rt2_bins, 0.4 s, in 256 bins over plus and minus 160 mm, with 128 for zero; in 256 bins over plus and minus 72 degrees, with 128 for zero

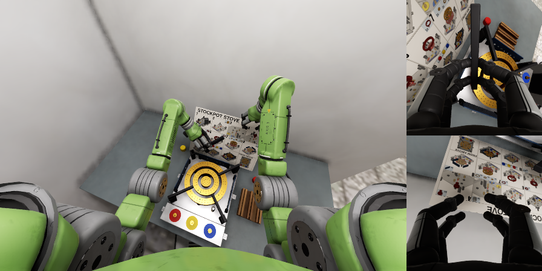R 531 -230 317, 27 -2 -96, 7 100 0, 34, tips 18 -25 146, 18 25 146, -18 25 146, -18 -25 146. L 476 -19 214, -23 -56 -80, -95 -6 31, 5, tips 19 11 146, 18 -10 146, -18 -10 146, -18 11 146. Base. Head 0 55. Camera 106 0 835, 57 0 -82, 0 -100 0

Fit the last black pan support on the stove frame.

0 128 128 128 128 128 128 186 128 128 128 128 128 128 128 128 128 128 128 128 130 155 108 154 98 70 255 128 128 128 128 128 128 128 128 128 128 128 128 128 128 128 128 128
